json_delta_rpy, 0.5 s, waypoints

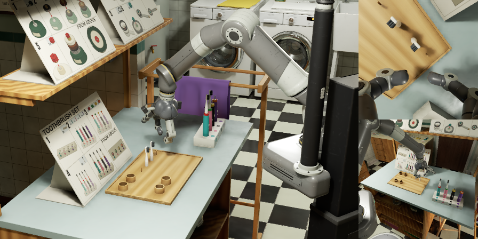R 605 293 949, 14 3 -99, 99 -10 13, 31, tips 0 -28 158, 30 125 157, 0 26 160, -30 125 157. Camera -1173 1296 1867, 79 -48 -38, -52 -86 0

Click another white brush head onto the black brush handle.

{"arm": {"position": {"x": -1.0, "y": 6.4, "z": -4.4}, "rotation": {"roll": 0.6, "pitch": -0.4, "yaw": -0.3}, "grip": 0.20, "thumb": {"thumb_x": 0.0, "thumb_y": 1.0, "thumb_z": 0.0}, "index": {"index_x": 0.0, "index_y": 0.1, "index_z": 0.2}, "middle": {"middle_x": 0.0, "middle_y": -1.0, "middle_z": 0.0}, "ring": {"ring_x": 0.0, "ring_y": -0.5, "ring_z": 0.8}}}
